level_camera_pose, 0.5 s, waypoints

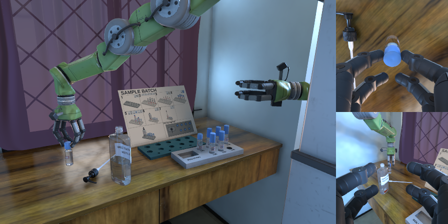R 248 117 760, -99 0 10, 10 0 99, 41, tips 18 -29 146, 18 28 146, -18 29 146, -18 -29 146. L -369 334 816, 0 100 0, -98 0 21, 21, tips 19 19 147, 18 -18 147, -18 -12 146, -18 13 146. Base. Camera 1206, 0 25 97, 100 -1 0
R562529440401500510510500599041t500500500i500500500m500500500r500500500 L408583454500600500402500521021t500500500i500500500m500500500r500500500 B500500500

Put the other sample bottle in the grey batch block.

R554554429404501472472488595046t500498500i500502500m500502500r500498500 L435577458500600500406500467005t500497499i500502499
